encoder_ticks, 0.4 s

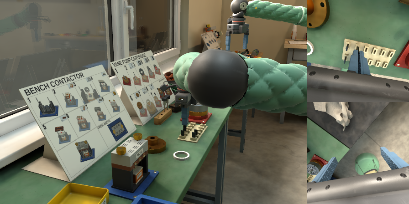R joints 117 48 -98 100 -70 98 -108, 756 -246 281, 0 0 -100, -32 -95 0, 110. L joints 119 63 -120 119 99 -81 70, 659 345 62, 0 0 -100, 31 -95 0, 3. Torso joints 463. Camera 51 1210 474, 63 -71 -30, -75 -66 -1
3382,2592,932,3188,1252,3167,814,110,3404,2768,684,3406,3177,1131,2842,3,463

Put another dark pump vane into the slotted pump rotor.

3381,2592,932,3187,1251,3166,814,110,3444,2673,709,3359,3256,1110,3044,0,464
